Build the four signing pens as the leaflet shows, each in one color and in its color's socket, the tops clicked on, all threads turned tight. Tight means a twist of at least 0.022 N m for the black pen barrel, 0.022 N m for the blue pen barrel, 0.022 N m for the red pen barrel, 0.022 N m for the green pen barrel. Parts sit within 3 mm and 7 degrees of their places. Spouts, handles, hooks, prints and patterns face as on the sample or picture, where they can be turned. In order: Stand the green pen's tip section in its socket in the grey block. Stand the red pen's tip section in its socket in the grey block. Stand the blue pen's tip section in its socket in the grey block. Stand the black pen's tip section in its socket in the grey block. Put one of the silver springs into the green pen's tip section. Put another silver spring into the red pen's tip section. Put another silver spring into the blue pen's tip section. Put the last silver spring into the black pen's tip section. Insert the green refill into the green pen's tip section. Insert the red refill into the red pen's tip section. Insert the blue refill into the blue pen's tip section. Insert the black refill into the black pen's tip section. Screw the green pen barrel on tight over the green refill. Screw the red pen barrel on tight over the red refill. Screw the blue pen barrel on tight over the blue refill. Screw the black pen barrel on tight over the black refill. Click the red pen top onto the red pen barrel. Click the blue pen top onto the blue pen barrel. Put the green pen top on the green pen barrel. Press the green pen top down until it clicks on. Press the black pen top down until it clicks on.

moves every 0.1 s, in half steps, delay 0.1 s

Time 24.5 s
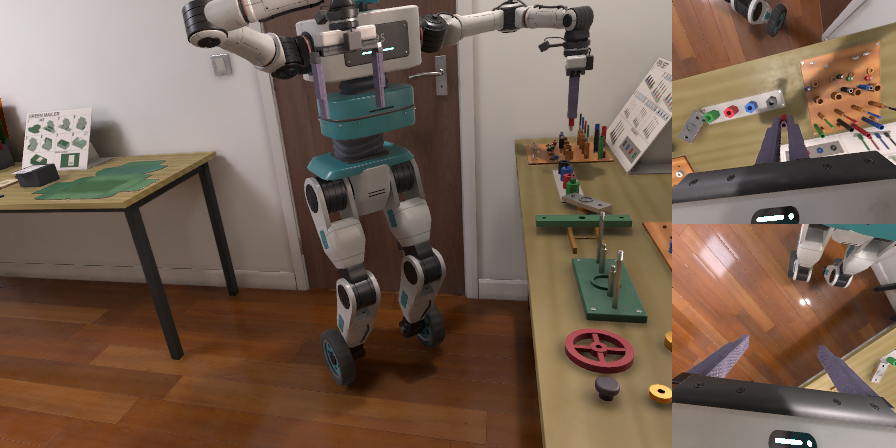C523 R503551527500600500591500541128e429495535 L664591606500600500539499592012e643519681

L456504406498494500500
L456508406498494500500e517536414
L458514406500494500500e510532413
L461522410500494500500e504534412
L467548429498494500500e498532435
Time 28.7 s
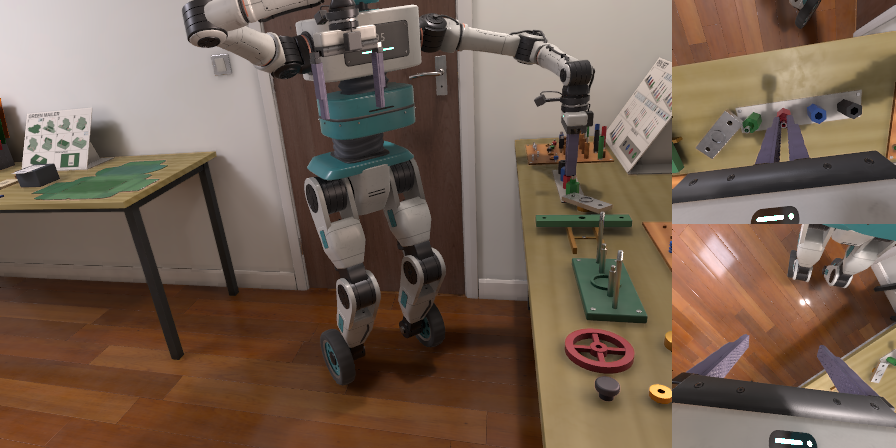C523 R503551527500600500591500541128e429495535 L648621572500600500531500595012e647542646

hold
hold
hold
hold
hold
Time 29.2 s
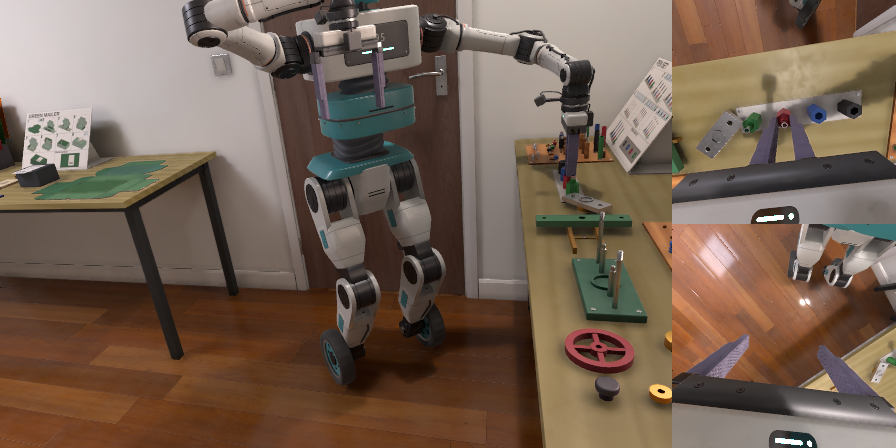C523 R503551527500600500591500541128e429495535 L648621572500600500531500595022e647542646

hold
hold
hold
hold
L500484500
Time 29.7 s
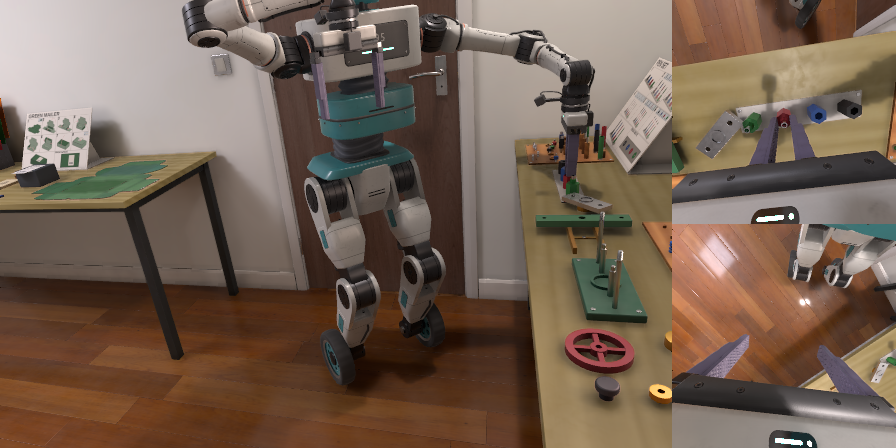C523 R503551527500600500591500541128e429495535 L648621572500600500531500595022e647542646

L500464502
L503436506500498500500
L505416515
L516422542500496500500
L527442570500494500500
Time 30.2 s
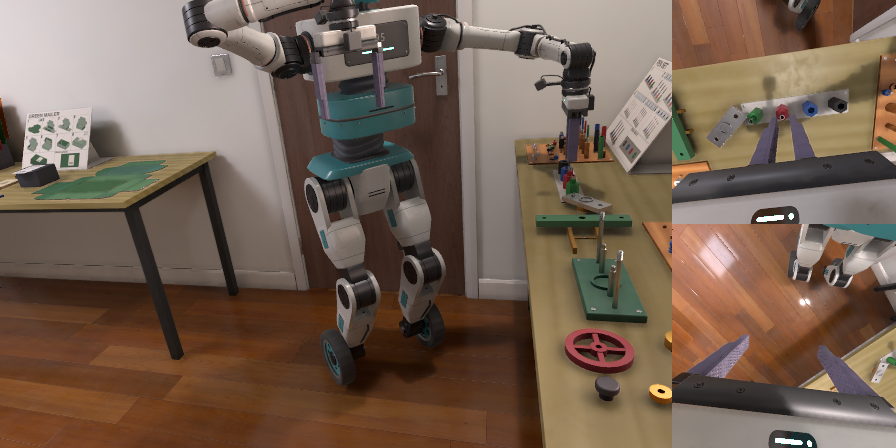C523 R503552527500600500591500541128e429495535 L649608573500600500530500595022e648537648

L535466589500494500500
L536486597500494502500
L537498599
L537504599500496500500
L539506601502494500500
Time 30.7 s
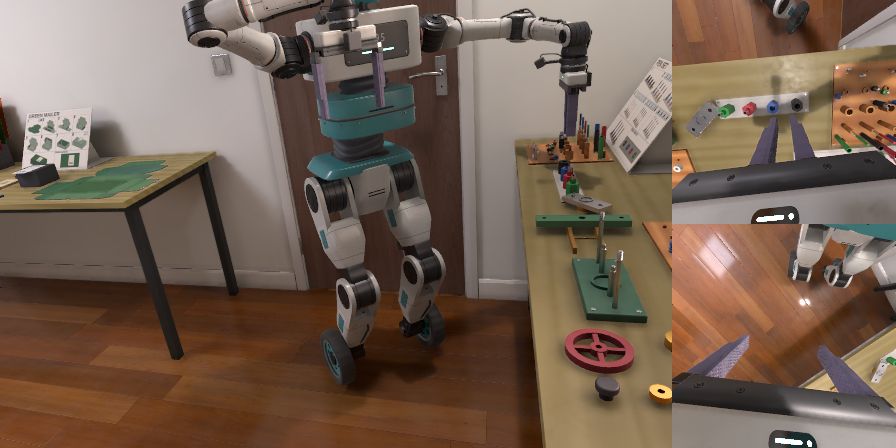C523 R503551527500600500591500541128e429495535 L659600599500600499525501597022e645523676

L539508599502494502500
L539508599500494502500e469458561
L539508599500494500500
L537506599500494500500
L537508601502494500500
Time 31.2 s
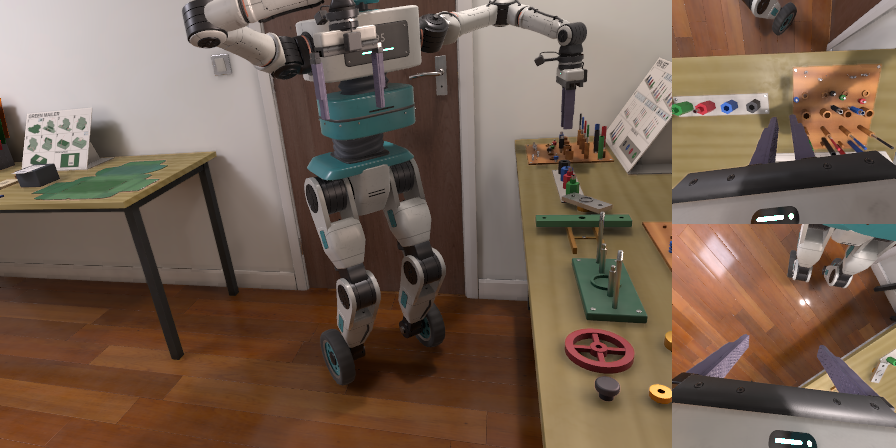C523 R503552527500600500591500541128e429495535 L668602624500600499520501598022e638513690

L539508599502494500500
L539510599500494500500
L537516599500496500500
L536522595500496500500
L531530578502496500500
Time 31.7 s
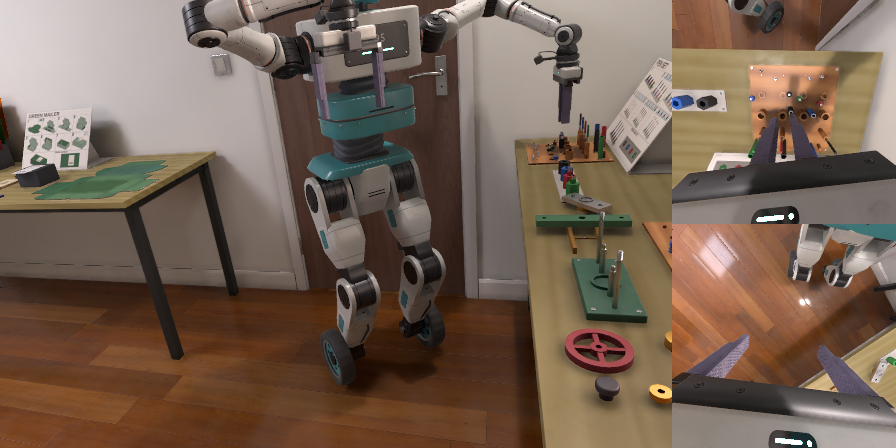C523 R503551527500600500591500541128e429495535 L679605654500600499515501599022e629504700

L523536557502496500500
L512534530
L504526511500498498500
L500514502
hold
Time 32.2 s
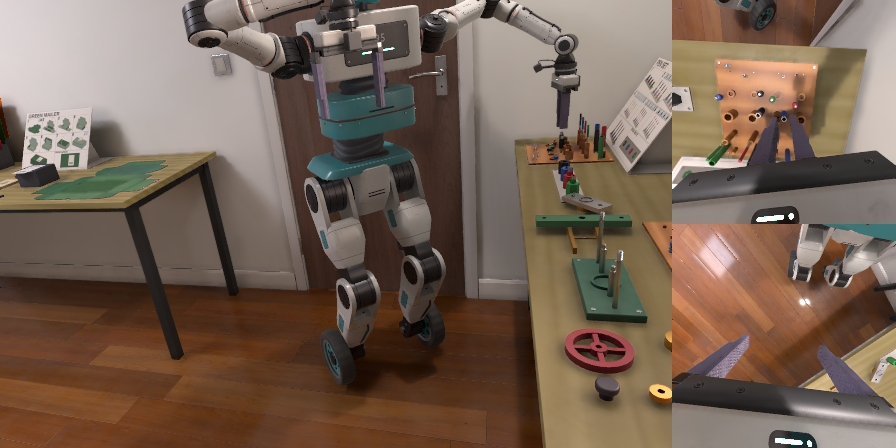C523 R503551527500600500591500541128e429495535 L683613665500600499512501599022e629506699

hold
hold
L500506500
L500514500
L502524500
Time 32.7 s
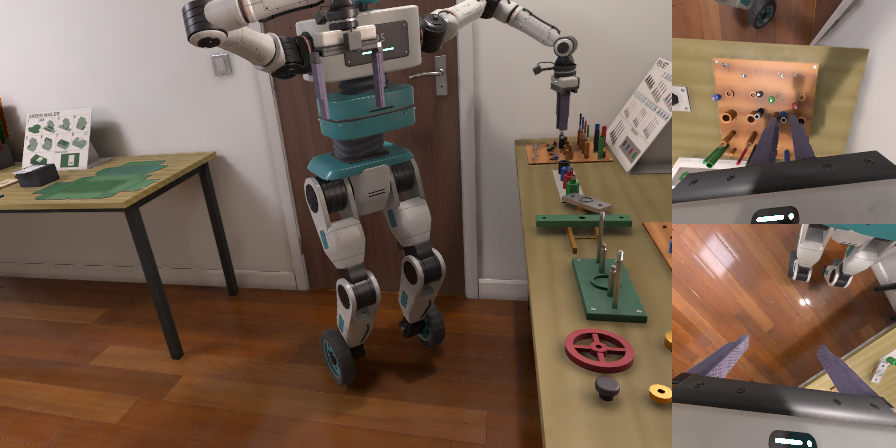C523 R503551527500600500591500541128e429495535 L683615665500600500512500599022e630506699

L500530500
L500526500500498500500
L500516500
L500508500
hold
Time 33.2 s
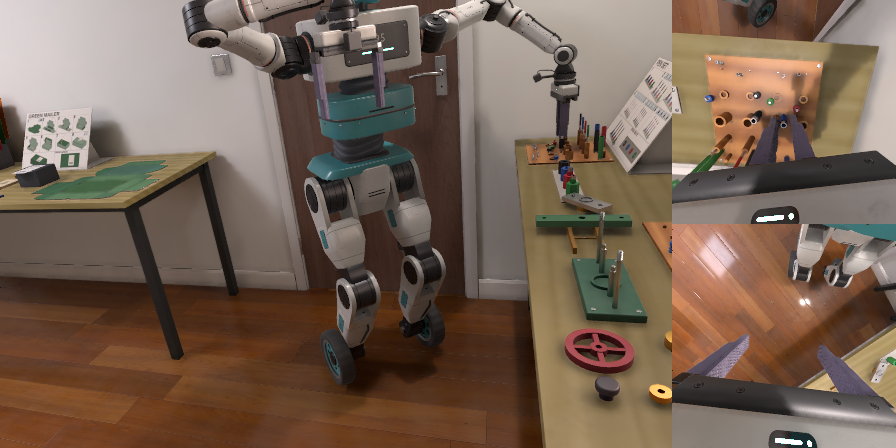C523 R503551527500600500591500541128e429495535 L683620665500600500511500599022e632508697

hold
hold
L500500500500500500478
hold
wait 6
L500482500e494502509
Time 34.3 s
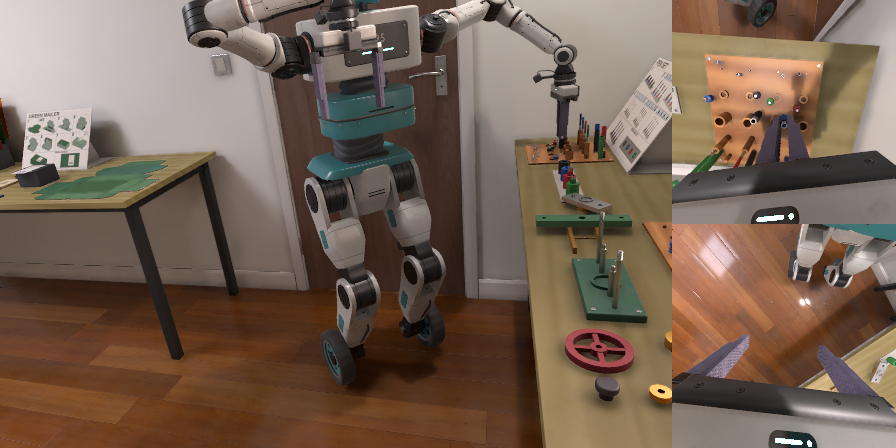C523 R503551527500600500591500541128e429495535 L683620665500600500511500599012e632508697

L500462500
L498432498500502500500
L497408492500504500500
L490400477500506502500
L482408459500506502500
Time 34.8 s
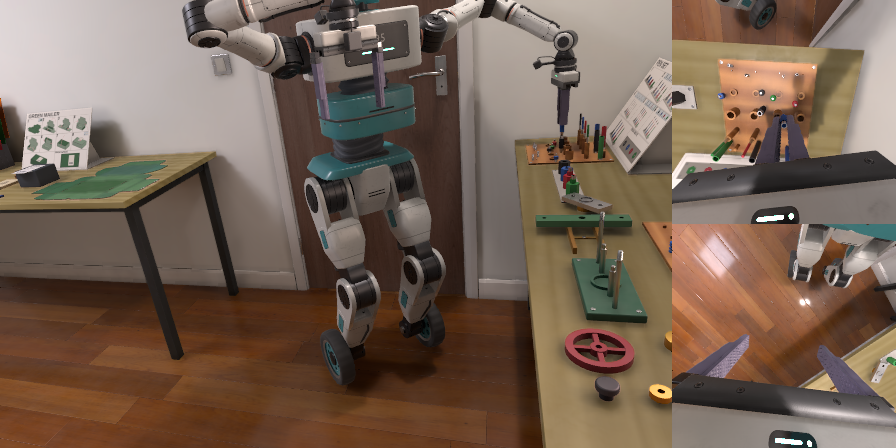C523 R503551527500600500591500541128e429495535 L683604664501600500513500599012e626503702

L474430434500506502500
L466452413500506502500
L461474401500506500500
L461492399500506500500
L459502398498508500500
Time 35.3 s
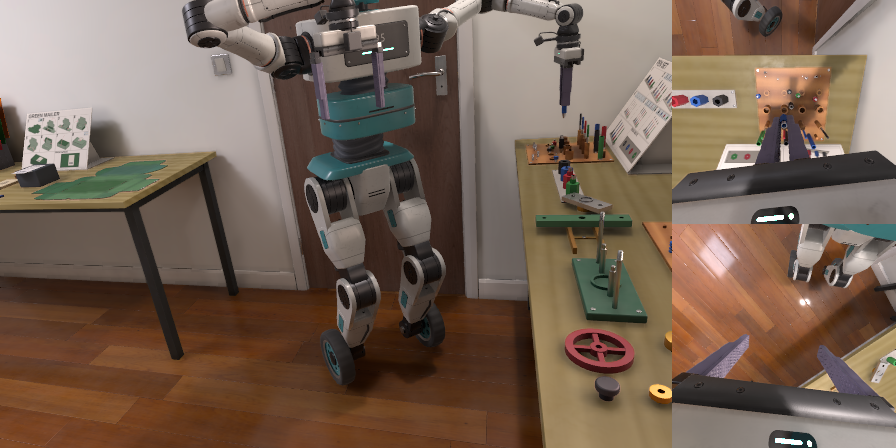C523 R503551527500600500591500541128e429495535 L676589645501600500518500598012e628502700

L460504395498508500500
L461504397500506500500
L459504398500506500500
L459506398498506500500
L461506397498506500500
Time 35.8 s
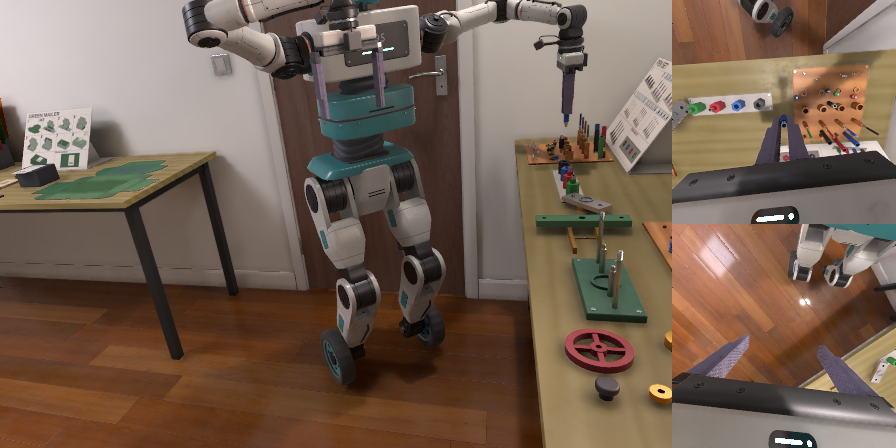C523 R503551527500600500591500541128e429495535 L664590614500600500525500597012e642516683

L463512397500508500500
L464522403500508500500
L469548422e514550432
L478572445498504500500e505536452
L489580472
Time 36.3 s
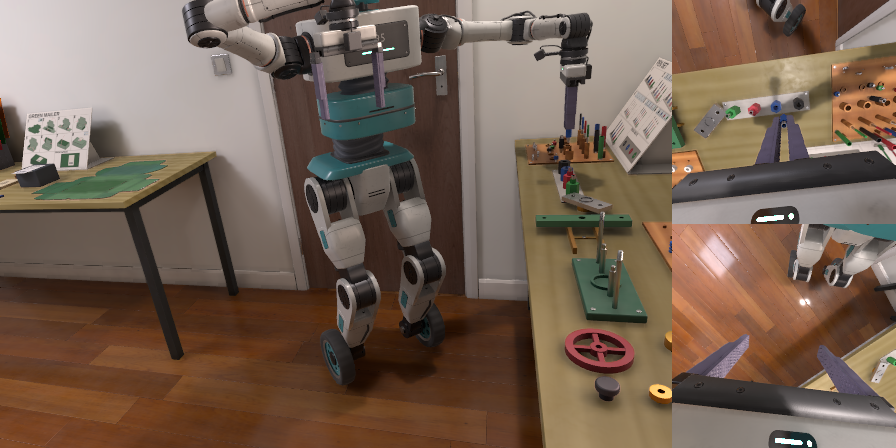C523 R503552527500600500591500541128e429495535 L655596591500600501529499596012e647530665

L497578492
L500558500
L500534502
L500516502
L500508500
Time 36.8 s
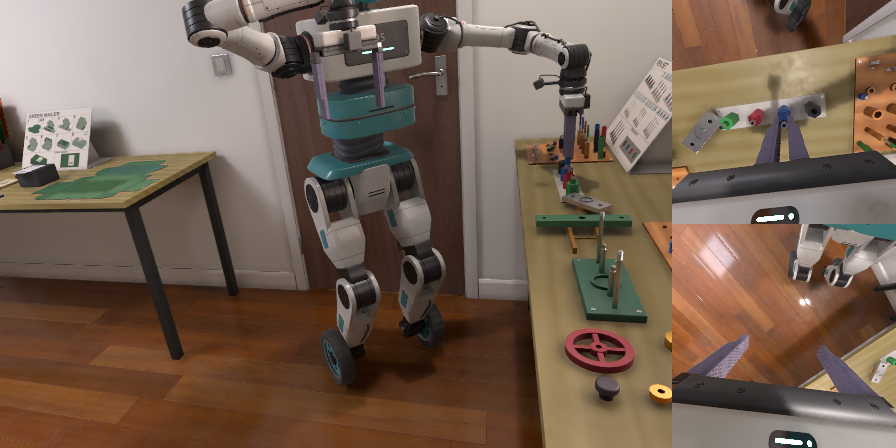C523 R503552527500600500591500541128e429495535 L653614587500600500531500595012e647536662

L500504500
L500504500
hold
hold
hold
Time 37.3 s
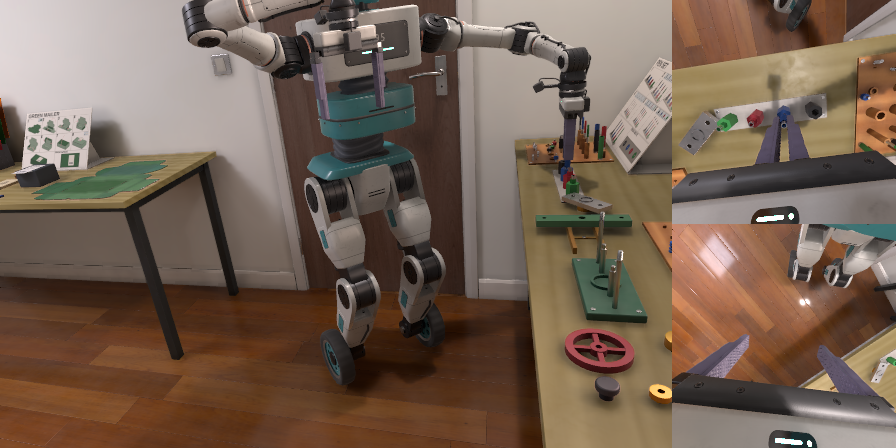C523 R503551527500600500591500541128e429495535 L653615587500600500531500595012e647536661

L500500502
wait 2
L498502500
hold
L500504500
L500506500
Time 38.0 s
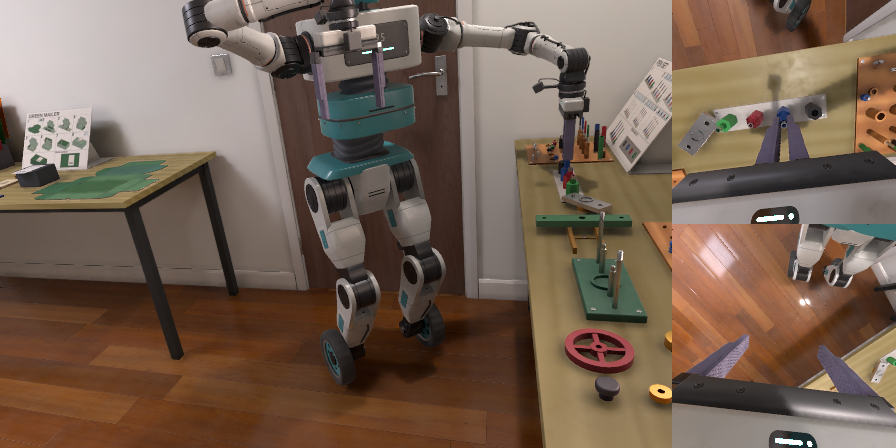C523 R503551527500600500591500541128e429495535 L653615587500600500531500595012e647536662

L500508500
L500508500
L500510500
L500510500
L500510500
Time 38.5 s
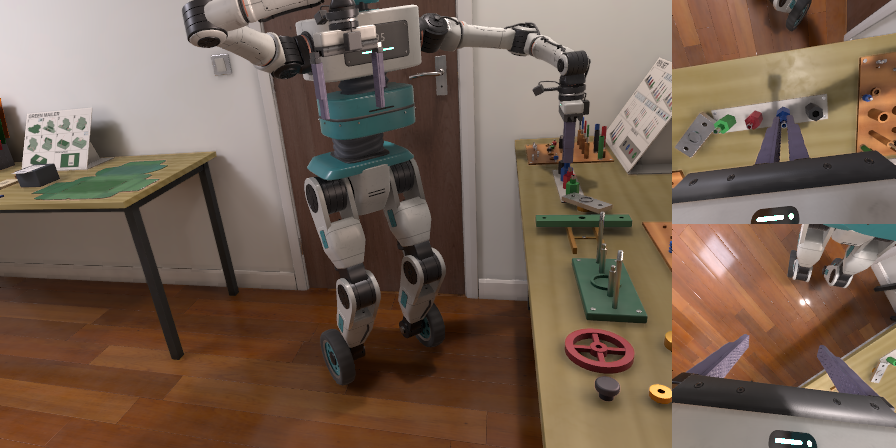C523 R503551527500600500591500541128e429495535 L653617587500600500531500595012e647537661

L500508500
L500508500
L500510500
L500510500
L500508500
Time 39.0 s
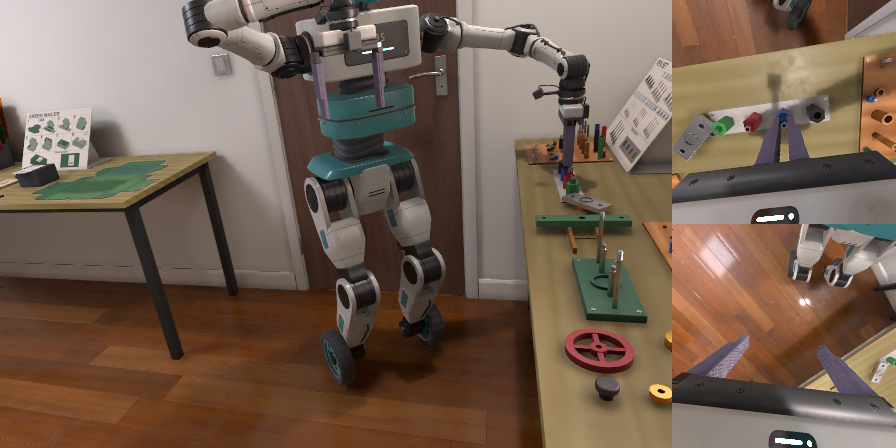C523 R503551527500600500591500541128e429495535 L653620587500600500531500595012e647538661

hold
hold
hold
L500500500500500500510
hold
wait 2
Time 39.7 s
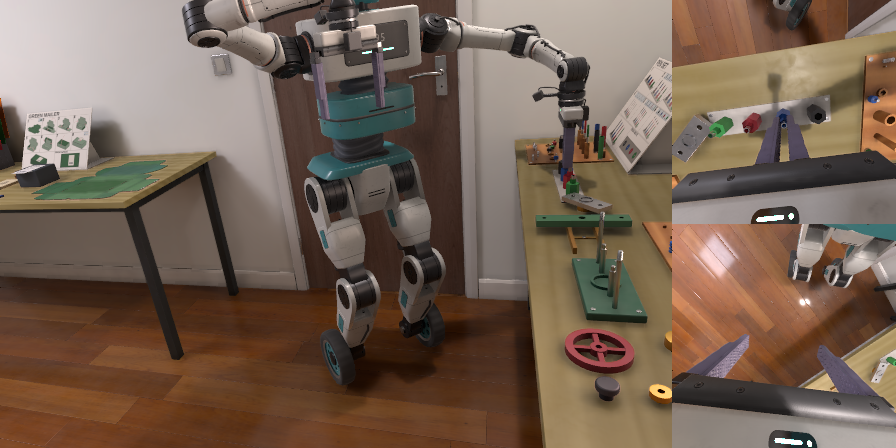C523 R503551527500600500591500541128e429495535 L653621587500600500531500595012e647538661

hold
hold
hold
hold
hold
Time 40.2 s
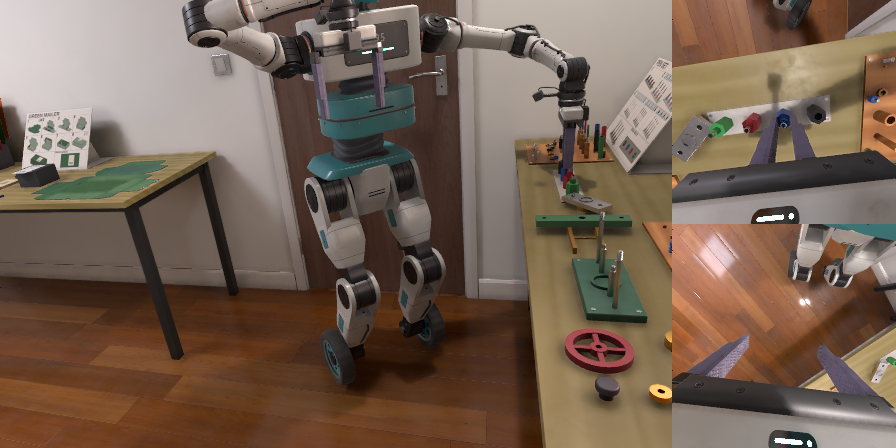C523 R503551527500600500591500541128e429495535 L653621587500600500531500595022e647538661

hold
L500496500
L500484500
L500468500
L501442504
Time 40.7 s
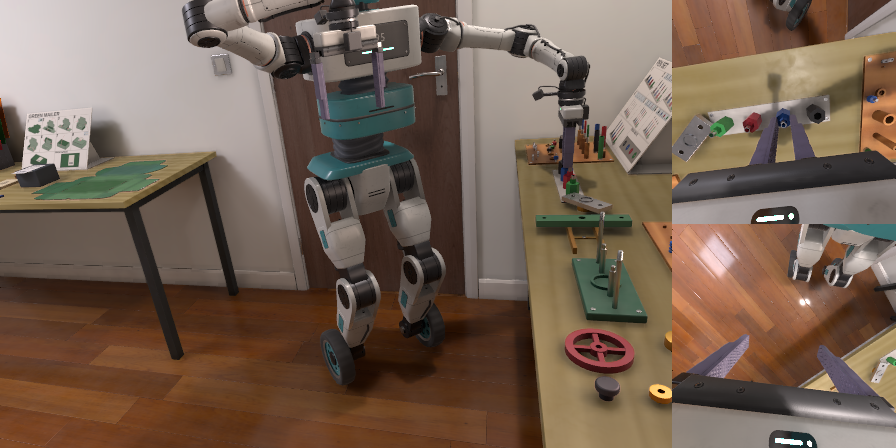C523 R503551527500600500591500541128e429495535 L653619587500600500531500595022e647538661

L504420509500502500500
L514420534
L521436559502504500500
L529462580
L535484591500504502500
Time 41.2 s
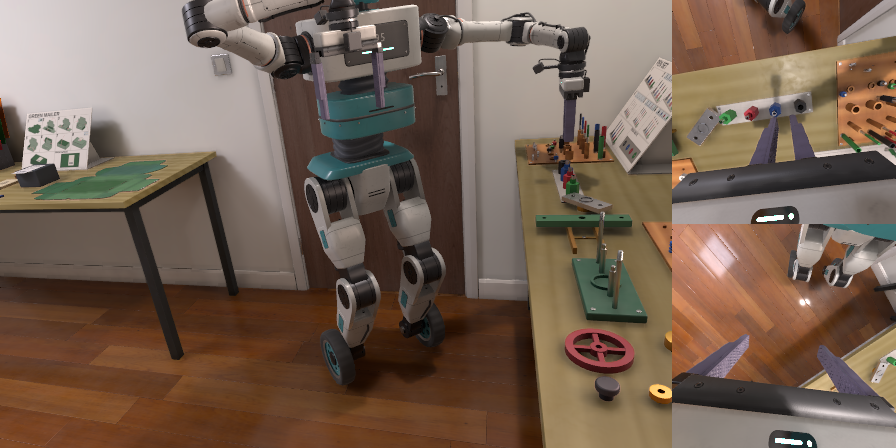C523 R503551527500600500591500541128e429495535 L657600597501600500533500594022e646525673

L536500595
L536508595500504500500e470444560
L536512593e467450555
L537512593500502500500
L538514595502504502500
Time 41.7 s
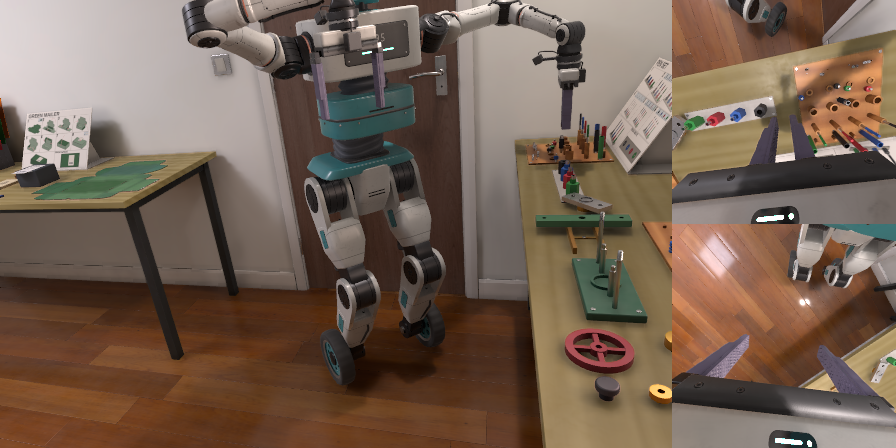C523 R503552527500600500591500541128e429495535 L666601620500600499536501593022e639512687

L536516595
L536520593500504500500
L534524587
L528532572
L520538553502502500500
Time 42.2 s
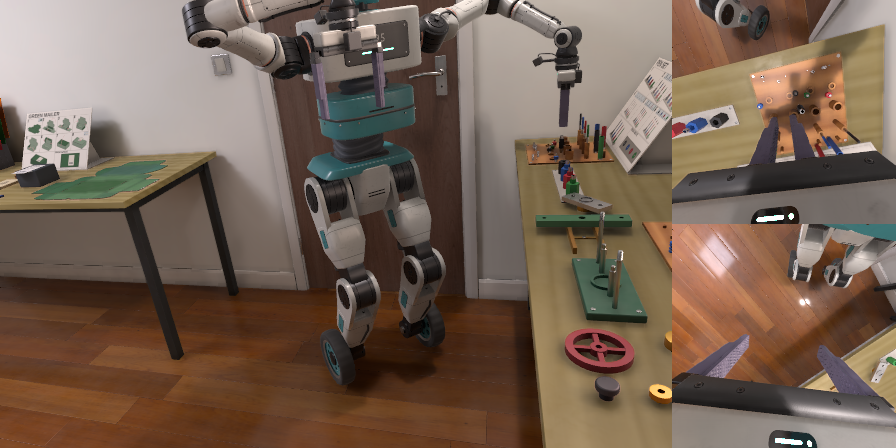C523 R503551527500600500591500541128e429495535 L676607648500600499538501592022e631502696

L511534528
L504526509
hold
hold
L500500498
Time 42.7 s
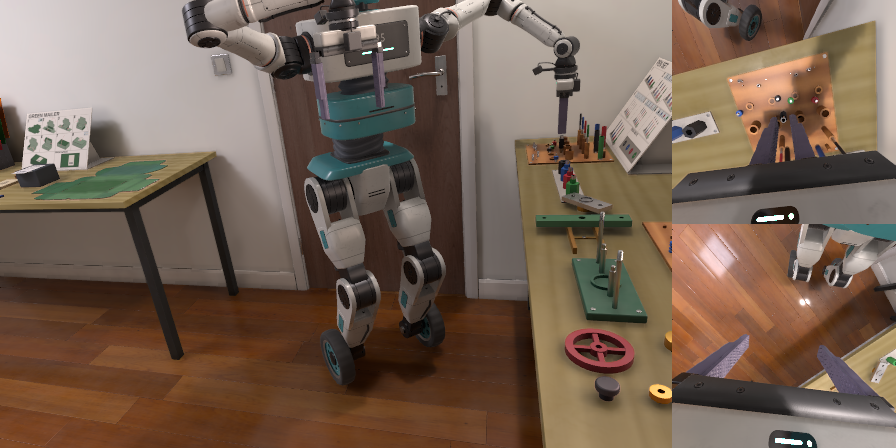C523 R503551527500600500591500541128e429495535 L678613653500600500539500592022e632504695

hold
hold
L500506500
L500514500
L500524500
L500530500
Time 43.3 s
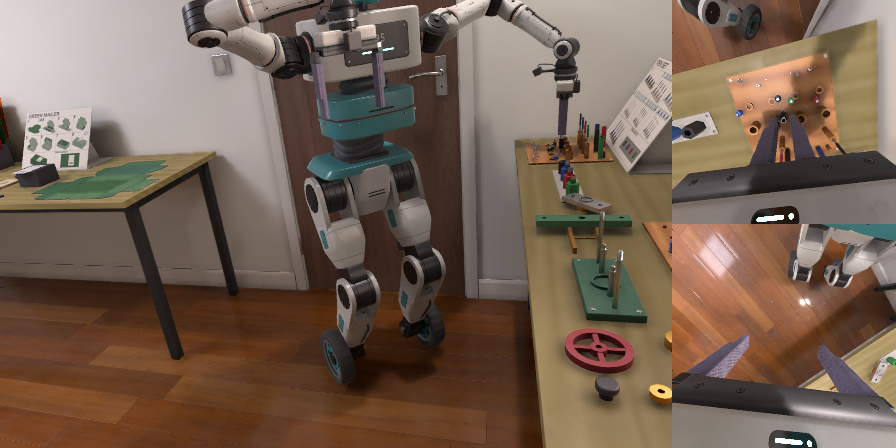C523 R503551527500600500591500541128e429495535 L678615653500600500539500592022e633505694

L500526500
L500516500
L500508500
hold
hold
